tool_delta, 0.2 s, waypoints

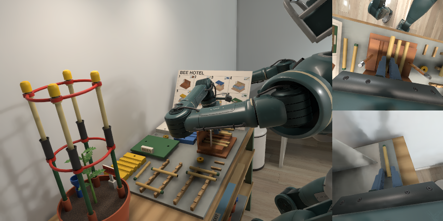R 189 525 1338, -62 70 35, 50 0 87, 20. L 176 482 907, 21 97 -12, -51 0 -86, 11. Base. Camera 566, -4 37 93, 99 11 0

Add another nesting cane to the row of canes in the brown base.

R491500508 L494501517500500500489 B500500500
